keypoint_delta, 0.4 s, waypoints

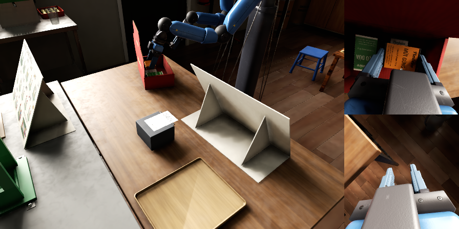R 10 641 1564, -53 85 -1, -1 0 100, 40. L -124 601 1216, -39 92 -10, -24 0 97, 78. Base. Camera 676, 0 63 78, 100 0 0

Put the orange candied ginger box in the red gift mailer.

R500500500 L499529500500499496498499506 B500500500
